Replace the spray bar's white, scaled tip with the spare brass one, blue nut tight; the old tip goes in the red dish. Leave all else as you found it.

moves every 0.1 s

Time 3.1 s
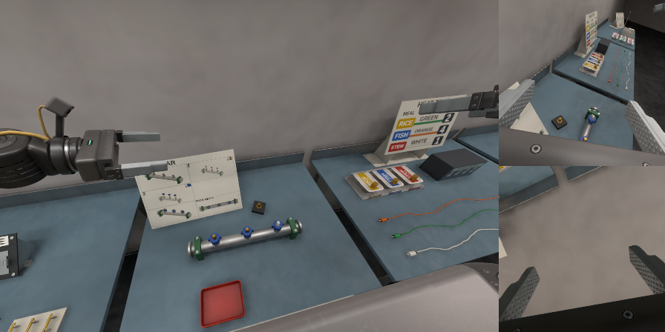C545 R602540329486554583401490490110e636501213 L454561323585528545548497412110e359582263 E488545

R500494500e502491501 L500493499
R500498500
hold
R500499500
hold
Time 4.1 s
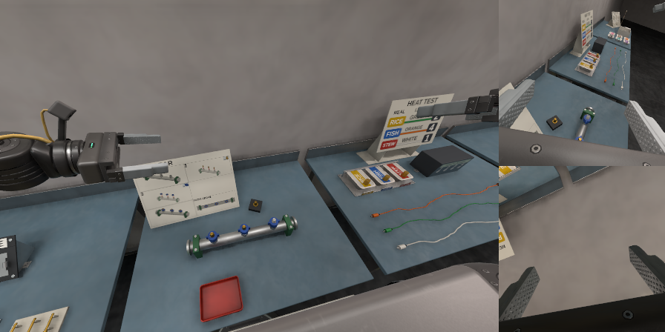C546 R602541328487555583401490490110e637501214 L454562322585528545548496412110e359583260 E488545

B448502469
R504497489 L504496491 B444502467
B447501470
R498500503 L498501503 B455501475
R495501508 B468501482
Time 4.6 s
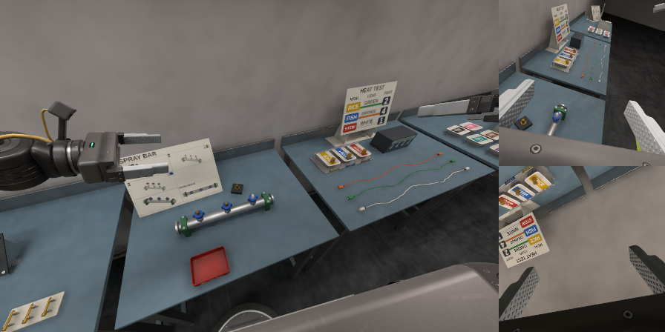C545 R602541329486554583401490490110e635502218 L454561323585528545548498412110e357583265 E488545

R495501509 B485500491
hold
L498502506
hold
hold
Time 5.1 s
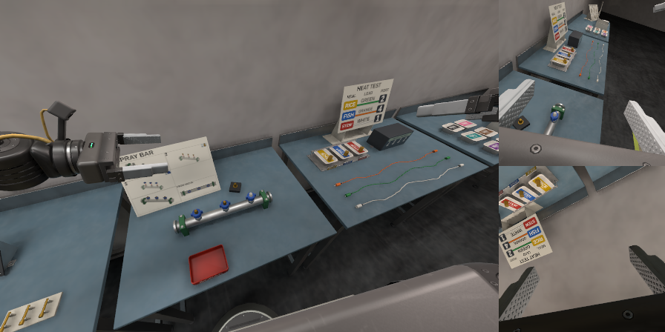C546 R602541329486554583401490490110e637501212 L454562322585528545548497412110e359583261 E488545

hold
hold
hold
hold
hold
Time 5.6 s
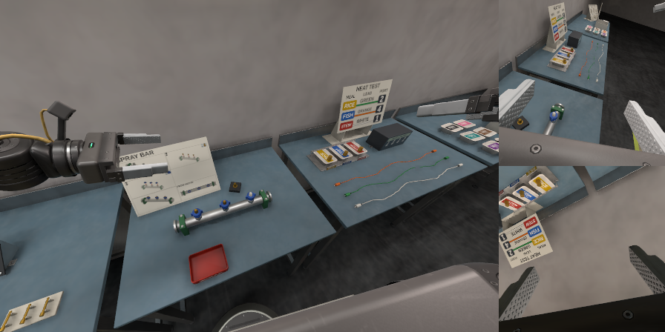C545 R602541329486554583401490490110e637501213 L454562323585528545548497412110e359583262 E488545

hold
E502505
E507522
E514542
E517551
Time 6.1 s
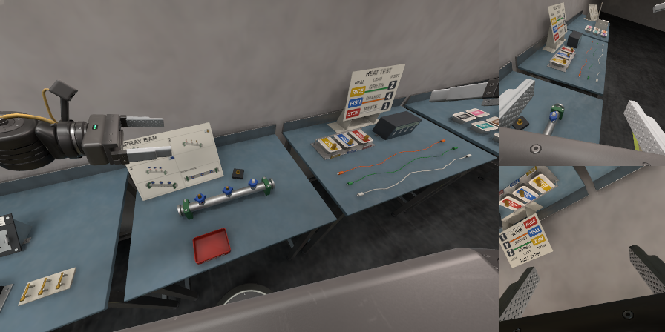C551 R605539326489554583401490494110e636499210 L457559326586528542544497410110e360581269 E490550

E514541
hold
hold
hold
hold
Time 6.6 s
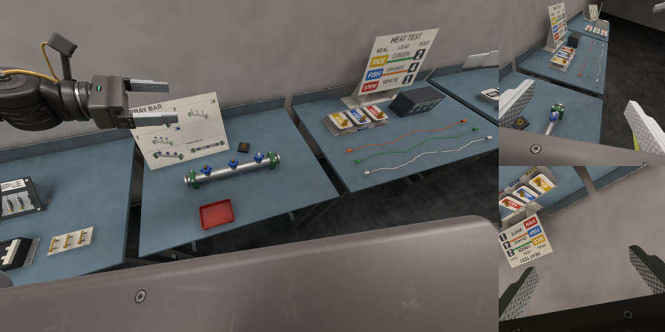C558 R609537324493554584401490498110e635497206 L461557329588528538541497409110e362579276 E492557

hold
hold
R502506502499501504500e510510505 L499510503496498501497
R504512503498502509500e519520510 L498521506492495502489
R506518505496504513500e521522512 L499531510488493504500
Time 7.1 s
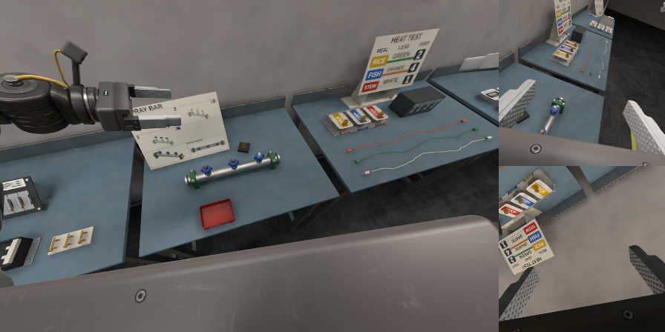C558 R610540324490555583402482500110e639501208 L460563331586532540545491411100e362579276 E492557

R507522507495505516496e517519512 L499536512486492505484
R505525508494505518500e515517512 L497540513485490506500
R503526508494504518493 L496540513485489507492
R500526508493504517500 L495539512486489507500
R498527509493504516497 L495539512487489508494e506495511
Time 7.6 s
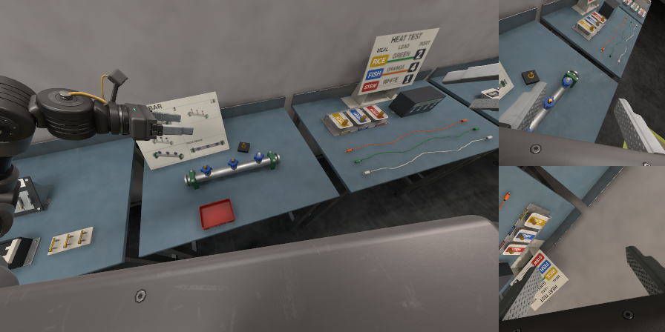C558 R612553329478559578413453512100e647511214 L459583337574552543562475425078e365581280 E492557

R495530510492504516500 L496539512487489509500e503487511
R491532511491504516500 L496538512488489509493e502482512
R486534512490503516500 L496538512489488510500e503481514
R481535513489502515496 L495538512490487510493e506482516
R476535513488502514500 L494537511490487510500e511482519
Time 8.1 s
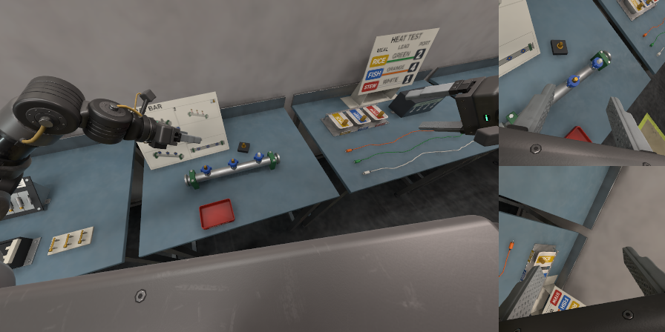C558 R605571335465564568430434526096e654518228 L456604343554572544580474446064e367573287 E492557

R472536513487502513500 L494538511491487511493e514486521
R467537513486502511500 L494537511492487511500e519487523
R463537513485501511495 L494537511493486511492e519485523
R460536512485500510500 L494537511494486511500e523485524
R458535511485500508497 L494537511495486512493e527484526
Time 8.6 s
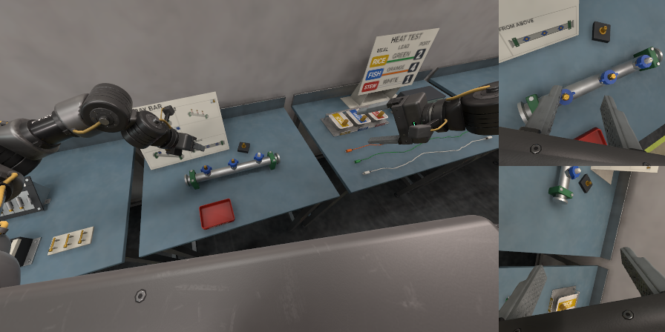C558 R586590341452572551445431546088e660535256 L454624349527586543594485470042e376566298 E492557

R457533510485501506500e489585571 L495535511496486512500e531484527
R455532509485500505500 L494533511497487511500e533485525
R453530508485499503500e468555568 L495526508498490509500e527492519
R452529506485499501496e466531561 L496517505499493506500e520496512
R451527505485500499500e465514557 L497509501499496503500e512498506
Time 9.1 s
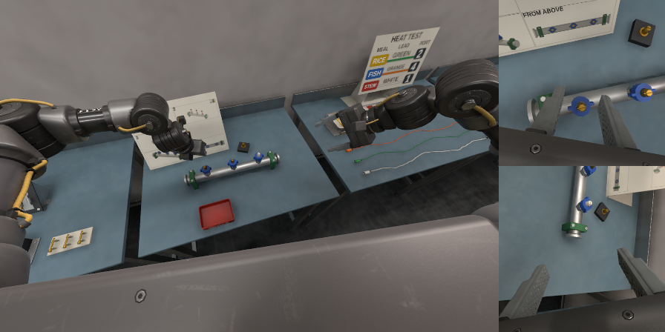C558 R562606345447579530449442564084e648568290 L451637353505590543599499489042e389560308 E492557

R451526503486500498496e463505553 L498503500500499501497e505499502
R452526503486500496500e460499551 L499500499500500501497e501499502
R454527504486500494497e457493550 L500499500500500500497e501499500
R455527505486500492500e450489550
R455526506487501490497e443483549 L500500500
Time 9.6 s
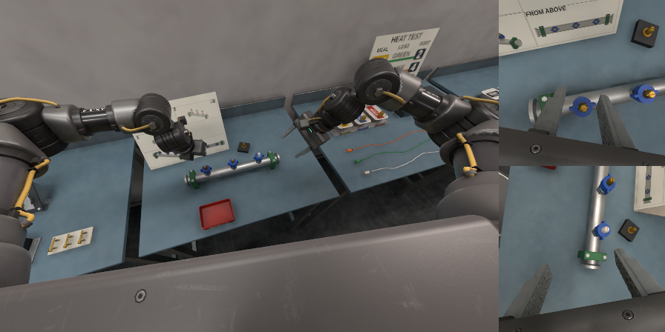C558 R537621348455589508444466576074e626567317 L451637354505590543599500490039e391560309 E492557

R457522509489502487500e438475546
R462517512491502485496e434467541
R469513516493503483500e432466533
R475511521496504482500e429467527
R482512525500505482500e432471518
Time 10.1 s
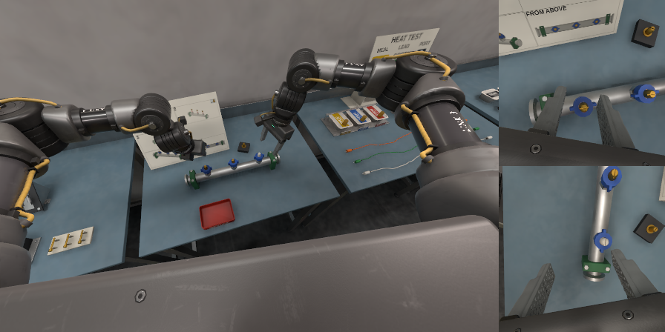C558 R521629357483598497443493582070e592552337 L451637354505590543599500489039e391560309 E492557

R487514527502505483496e434476511
R492522521502504487500e448485506
R495528514502502492500e464498503
R499527506502501496500
R501521501
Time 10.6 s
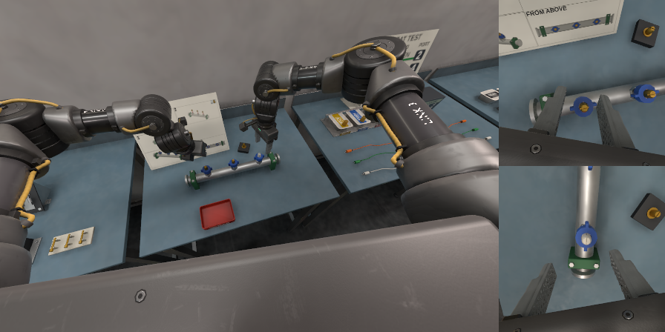C558 R518642365501600500447500585066e568548340 L451638354505590543599500489039e391560309 E492557

R501511499
hold
hold
hold
hold
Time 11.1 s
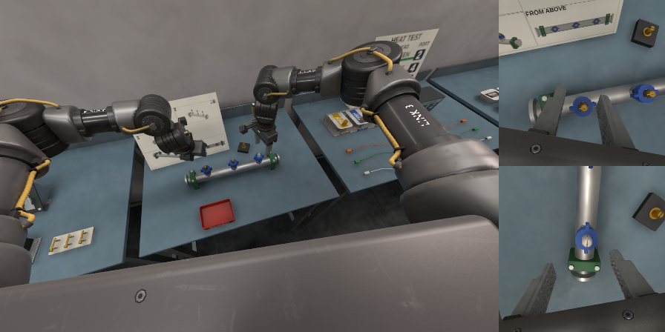C558 R517643365500600500447500585066e567550340 L451638354505590543599500489039e391560309 E492557

hold
R498509501499500500497
R495518502499500500493
R493526502500501500500
R493529502500501500497
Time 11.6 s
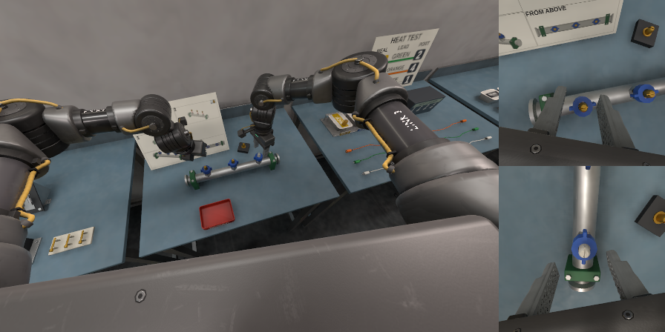C558 R515651366500600499448501585056e564554340 L451638354505590543599500489039e391560309 E492557

R496529501
R499527501
R500522500
R500516499
R500509500
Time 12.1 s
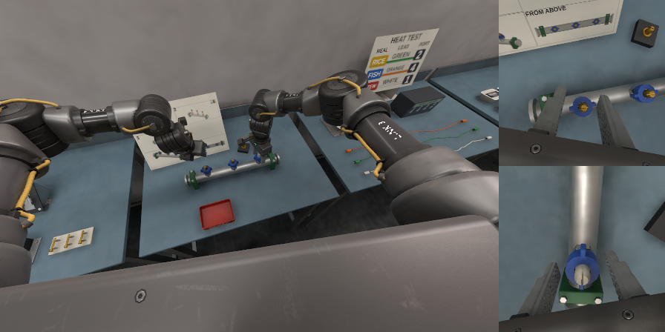C558 R514663366500600499447501585056e560563339 L451638354505590543599500489039e391560309 E492557

R500503500501500500497
hold
hold
R500500500500500500460
R500500500500500500460
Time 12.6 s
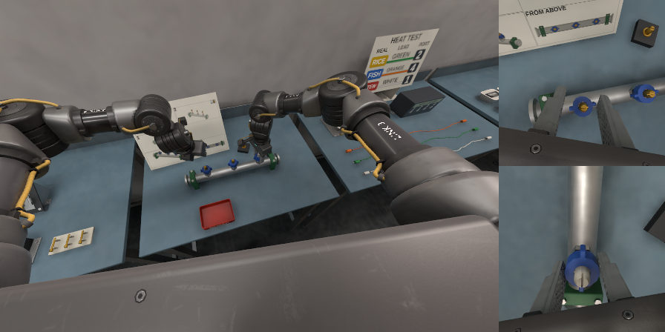C558 R514663366500600500447500585035e560564339 L451638354505590543599500489039e391560309 E492557

R500500500500500500461
hold
hold
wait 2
R500499499499493500500
R500499499499482500500
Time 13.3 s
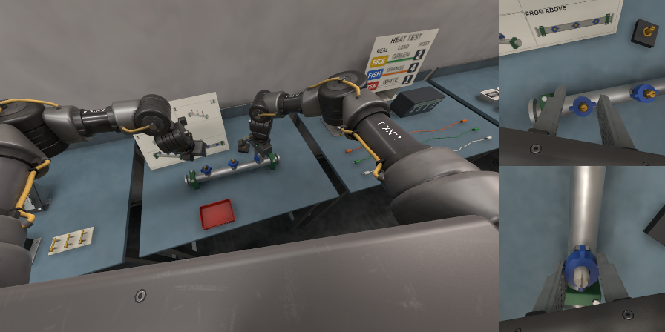C558 R514663366500600500442500581035e560564339 L451638354505590543599500489039e391560309 E492557

R500499499500467500500
R500499499500454500500
R500499499499448500500e492484501
R500499499499446500500
R500499499499446500500
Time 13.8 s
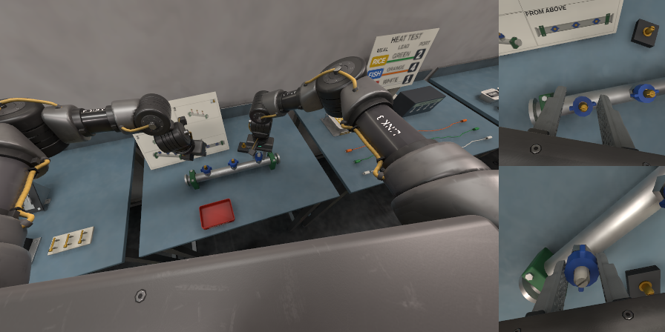C558 R514663366500600500400500509035e557557340 L451638354505590543599500489039e391560310 E492557

R500499499500446500500e496493501
R501500499500446500500e499499501
R501500499500446500500e501501500
R501500499500446500500e499501501
R501500499500446500500e500500500
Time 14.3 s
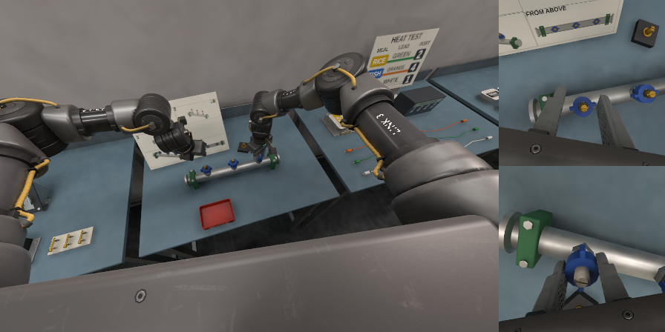C558 R514662366500600500436500423035e557555340 L451638354505590543599500489039e391560309 E492557

R501500499500446500500e500502501
R501500499500446500500e501504501
R501500499500446500500
R501500500500446500500e498498500
R501500500500446500500e501502500
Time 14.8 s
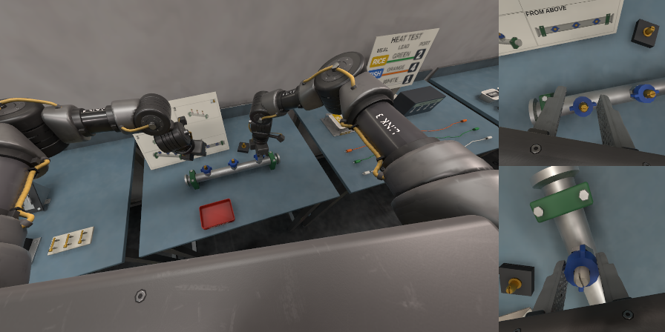C558 R514662366500600500528500404035e556555340 L451638354505590543599500489039e391560309 E492557

R501500500500446500500
R501500500500446500500
R501500500500450500500
R501500500500468500500
hold
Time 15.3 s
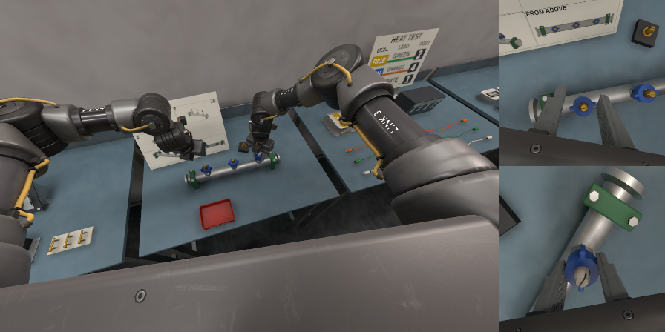C558 R514662366500600500587500451035e554551340 L451637354505590543599500489039e391560310 E492557

R501500500500498500500
hold
R501500500500500500523
hold
hold
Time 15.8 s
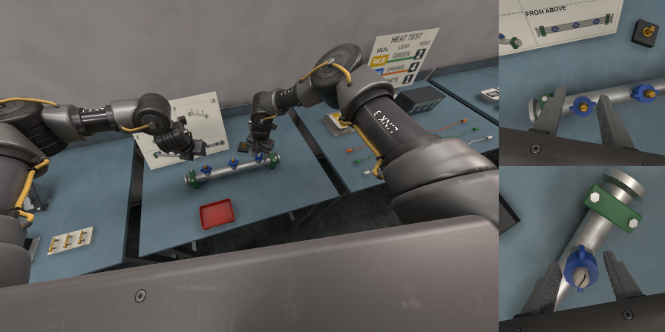C558 R515662366500600500587500452058e553551339 L451637354505590543599500489039e391560309 E492557

hold
R499500500500504500500
R499500500500522500500
R500500500500543500500
R501500500500553500500
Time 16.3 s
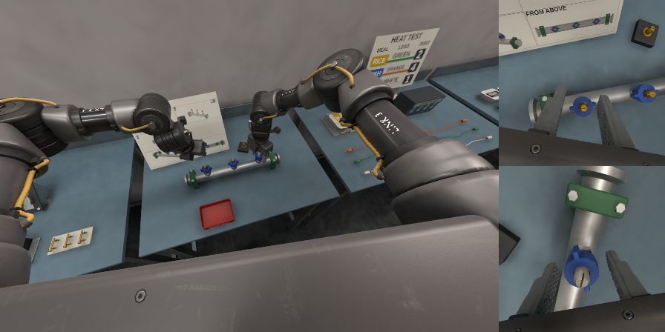C558 R514662366500600499561500421058e555553340 L451637354505590543599500489039e391560310 E492557

R501500500500555500500
R500500499500555500500
R500500500500556500500
R500500500500556500500
R500500500500555499500
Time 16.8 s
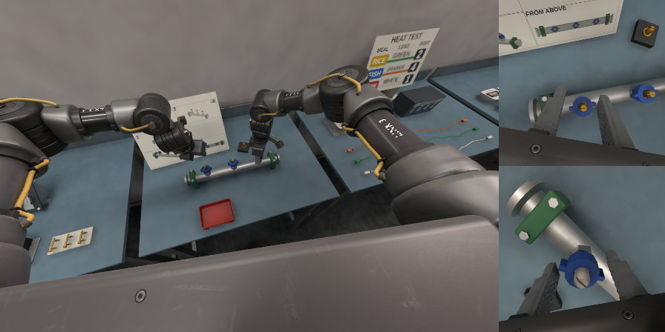C558 R514662366499600500466499406058e560561339 L451637354505590543599500489039e391560309 E492557

R500500500500555499500
R500500500500555500500
R500500500500555500500
R500500500500555500500
R500500499500555500500
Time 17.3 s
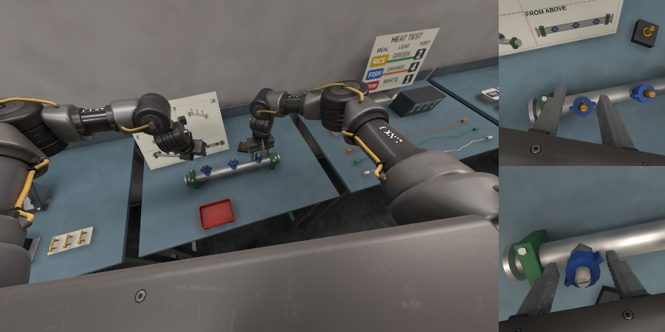C558 R514662366499600500402499479058e562568338 L451637354505590543599500489039e391560309 E492557

R500500499500555500500e501509499
R500500500500555499500e498504499
R500500500500555499500e498499500
R499500500500555500500e500500500
R500500500500556500500e500500500
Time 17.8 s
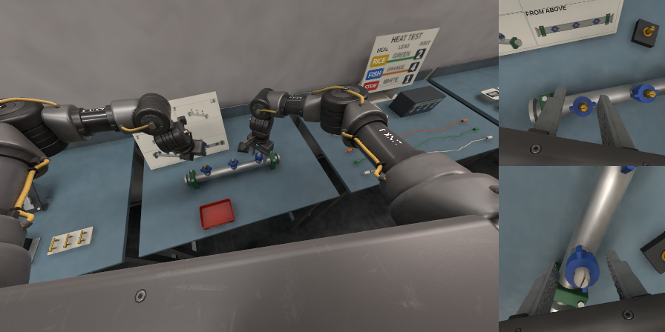C558 R514662366500600500429500571058e563570338 L451637354505590543599500489039e391560309 E492557

R501500500500556500500e501499500
R500500499500555500500
R500499500500555500500e498499501
R500500500500555500500e500499500
R500500500500555500500e499497501
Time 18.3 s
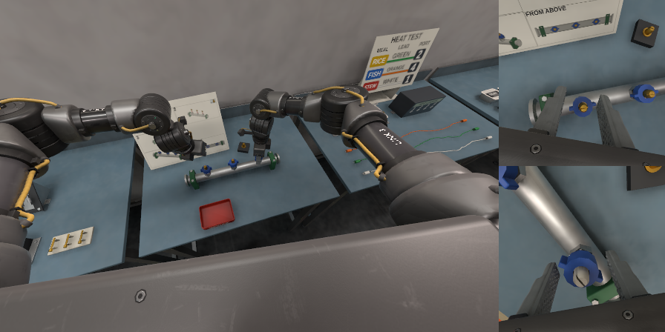C558 R514662366500600500521500598058e563571338 L451637354505590543599500489039e391560309 E492557

R500500499499555500500e500499500
R500499500500556500500e499500500
R500500500500556500500e500500500
R500500500500555500500
R500500500500553500500
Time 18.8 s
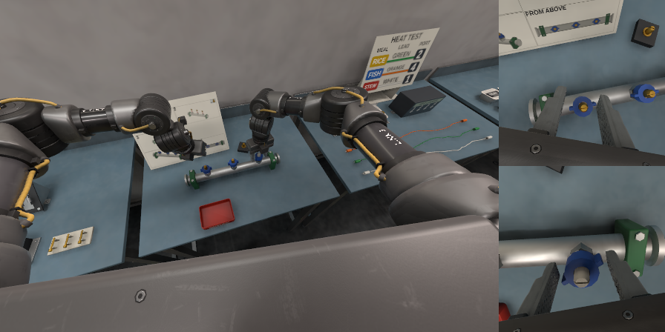C558 R514662366500600500594500535058e563571338 L451637354505590543599500489039e391560309 E492557

R500500499500541500500
R501500499500526500500
R500499500500513500500
hold
hold
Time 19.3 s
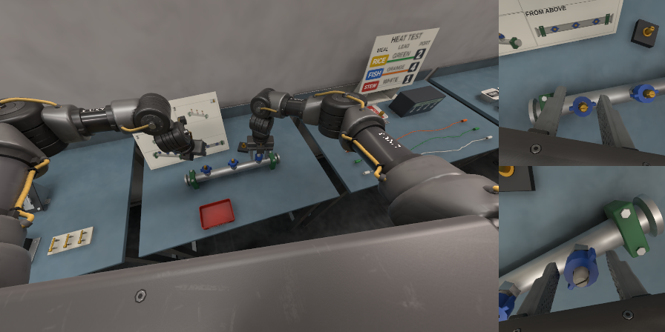C558 R514662366500600500600500501058e563574337 L451637354505590543599500489039e391560309 E492557

R500500500500500500460
R500500500500500500460e499496501
R500500500500500500460
hold
R500500499500499500460
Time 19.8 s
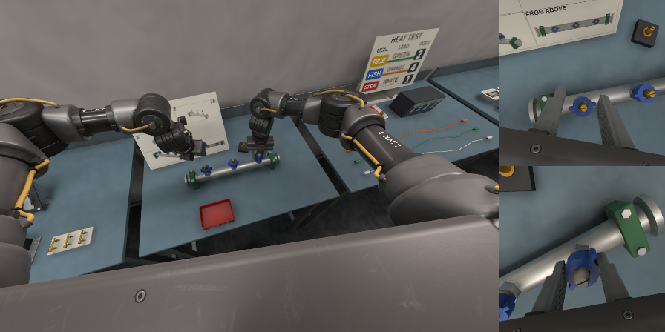C558 R514662366500600500600500501036e563573337 L451638354505590543599500489039e391560309 E492557

R501500499500499500490
R501500499500499500490
R501499499500493500490
R500499499500483500500
R500499499500466500500
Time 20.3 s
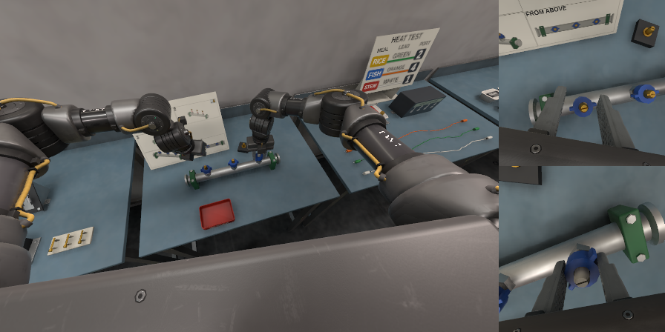C558 R514662366500600500598500518035e563573337 L451638354505590542599500489039e391560309 E492557

R500499499500452500500
R500499499500446500500
R501499499500445500500e498485503
R501499499500444500500
R501499500500444500500
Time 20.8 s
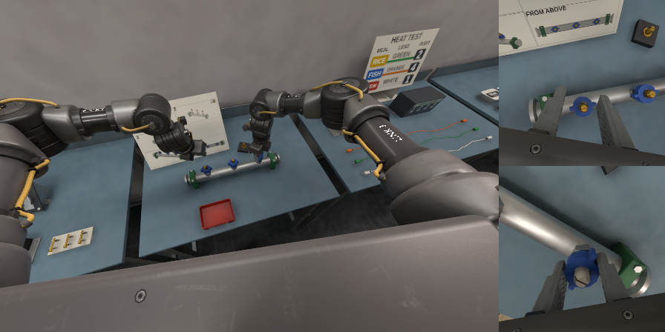C558 R514662366500600500540500592035e562567339 L451638354505590543599500489039e391560309 E492557

R501499500500444500500
R501499500500444500500
R501499500500445500500e494485502
R501499500500445500500
R501499500500444500500
